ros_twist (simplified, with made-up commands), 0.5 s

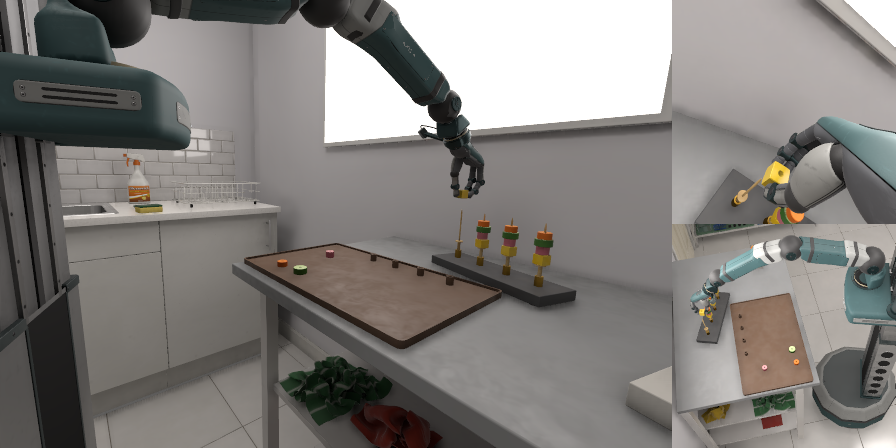R 820 123 211, 0 14 -99, 100 -6 -1, 20, tips 16 29 125, 24 64 125, 6 65 126. Base. Camera 185 -549 257, 37 92 -16, 93 -37 2

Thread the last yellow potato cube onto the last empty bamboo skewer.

twist: {linear: {x: 0.016, y: 0.003, z: -0.007}, angular: {x: 0.00, y: 0.00, z: 0.00}}
gripper: {position: 0.006}
thumb: {thumb_x: 0.000, thumb_y: 0.000, thumb_z: 0.000}
index: {index_x: 0.000, index_y: 0.000, index_z: 0.000}
middle: {middle_x: 0.000, middle_y: 0.000, middle_z: 0.000}
cmd_vel: {linear: {x: 0.000, y: 0.000}, angular: {z: 0.000}}
